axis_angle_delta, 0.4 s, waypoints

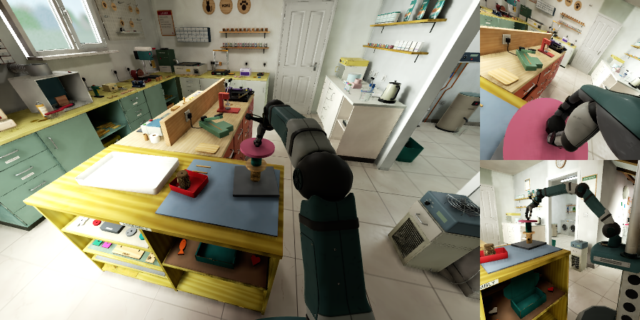R 759 85 1124, 8 27 -96, 96 -27 1, 30, tips 10 21 124, 19 66 125, 4 67 124. Base. Head 0 36. Camera 28 173 1537, 81 0 -59, -1 -100 0

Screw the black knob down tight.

position: -0.1 -0.3 -0.1; rotation: 0.64 -0.25 -0.72 16.5; gripper: 1.5; thumb: 0.9 4.1 -1.7; index: 0.1 -2.8 -1.2; middle: 0.1 -1.3 -0.5
base: 0.0 0.0 0.0
